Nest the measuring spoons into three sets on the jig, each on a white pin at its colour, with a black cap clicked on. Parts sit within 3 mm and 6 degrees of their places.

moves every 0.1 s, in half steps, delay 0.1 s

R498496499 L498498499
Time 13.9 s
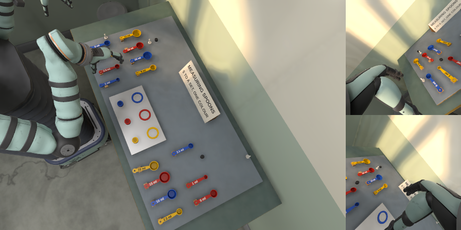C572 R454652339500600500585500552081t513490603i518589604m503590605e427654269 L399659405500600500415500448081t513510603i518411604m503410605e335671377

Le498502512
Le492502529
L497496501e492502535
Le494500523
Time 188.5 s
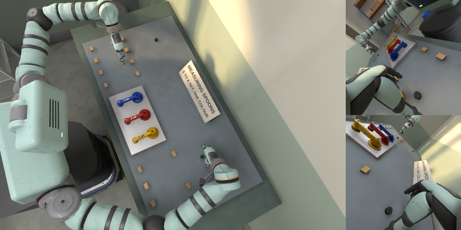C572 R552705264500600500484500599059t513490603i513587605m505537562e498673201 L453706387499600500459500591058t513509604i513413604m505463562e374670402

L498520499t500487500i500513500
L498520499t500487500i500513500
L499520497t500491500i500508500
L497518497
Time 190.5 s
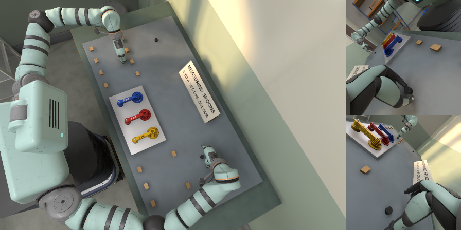C572 R552705264500600500484500599059t513490603i513587605m505537562e498673201 L453715387499600500459500591010t513476604i513444605m505464562e374673402

Lt499496500i500505500
Lt500499499i500502499
Lt500495498i501506498m500500499
Lt501491497i501509497m500500497
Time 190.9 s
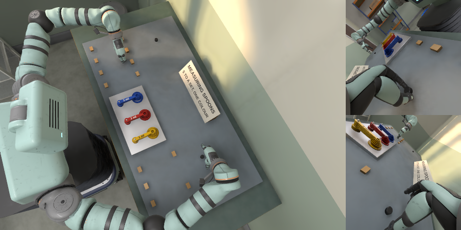C572 R552705264500600500484500599059t513490603i513587605m505537562e498673201 L453715387499600500459500591006t513474604i513446605m505464562e374673402

Lt501490497i501510497
L497494497t501490497m500500497
L497484497m500500497
L499470497
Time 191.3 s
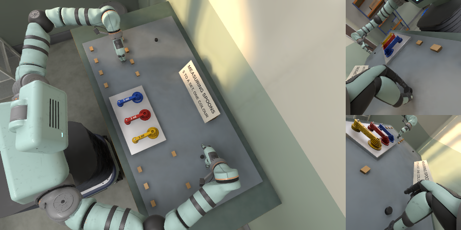C572 R552705264500600500484500599059t513490603i513587605m505537562e498673201 L453715387499600500459500591005t513473604i513447605m505463559e374673402

L498446493m500500497
L499428480
L499430455e513480498
L502444430m500500498
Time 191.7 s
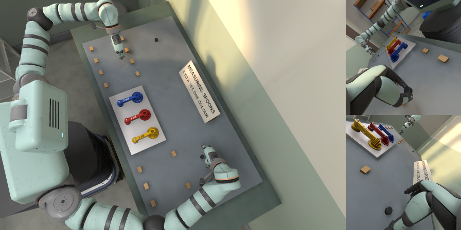C572 R552705264500600500484500599059t513490603i513587605m505537562e498673201 L453703383500600500459500591005t513473604i513447605m505463556e374670402

L503466410
L501486396
L502496393m500499498
L503498391
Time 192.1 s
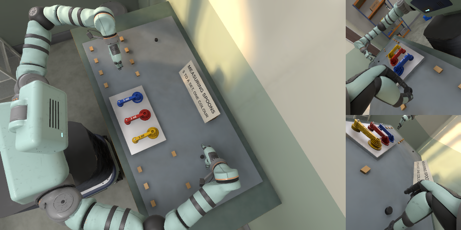C572 R552705264500600500484500599059t513490603i513587605m505537562e498673201 L454697363499600501459499591005t513473604i513447605m505463554e377668401

L501498390
L502498393
L503498401
L502498411
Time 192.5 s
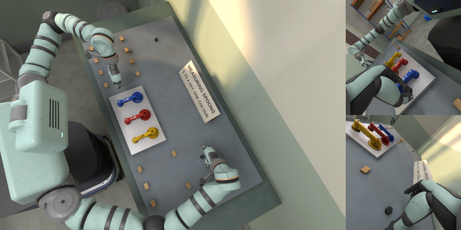C572 R552705264500600500484500599059t513490603i513587605m505537562e498673201 L455697340499600501459499591005t513473604i513447605m505462553e388672401

L500500430
L500504447
L499508468
L499510485
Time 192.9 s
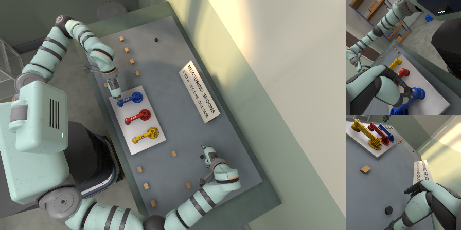C572 R552705264500600500484500599059t513490603i513587605m505537562e498673201 L456698326499600501459499591005t513473604i513447605m505462553e400675398

hold
L498500499
hold
hold
R496498499t500502501i500497501 L497502501497500497500
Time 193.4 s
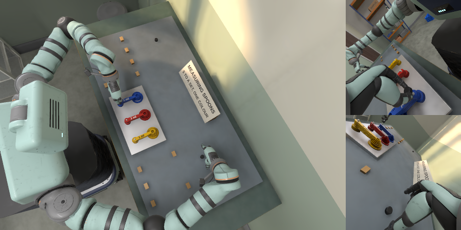C572 R552705264500600500484500599059t513490603i513587605m505537562e498673201 L456700325499600500459500591005t513473604i513447605m505462553e401676398

R496502499t500508501i500491501 L497510501495500496500
R497506501t500511501i500488500 L497512501
R497510501t500511501i500490500 L497510501
R496516499t500509500i500491499 L498508499
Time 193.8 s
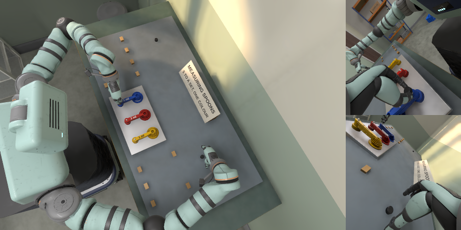C572 R552706264500600500484500599049t513495604i513578606m505537562e498673201 L456702325501600498459502591005t513473604i513447605m505462553e400678398

R496518499t500506499i500488500 L498504499
R496516499t500504498i500489500 L498500499
R496514501t500508499i500495500
R497512501t500510500i500497500
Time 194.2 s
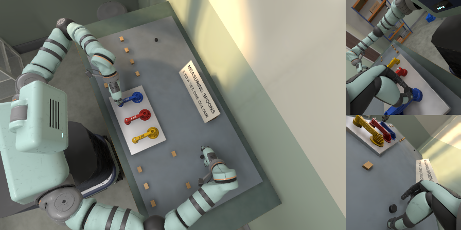C572 R552711264500600500484500599032t513506605i513565605m505537562e498675200 L456703325501600498459502591005t513473604i513447605m505462553e399679399

R498510499t500502500
R496508499t500502500i500493499m500500499
R496506499t500501500i500499500m499500500
R498506499t500505500m500500501
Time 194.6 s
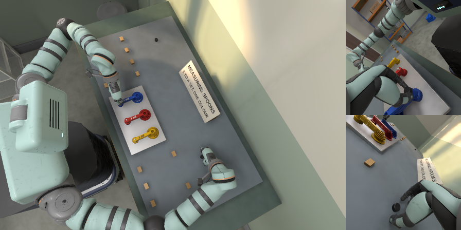C572 R552714264500600500484500599024t513512605i513561605m505536562e498677200 L456703325501600498459502591005t513473604i513447605m505462553e399679399

R497504501t500505500m500500501
Ri500496499m500500499
R496498499i500501500m500500499
Ri500501500
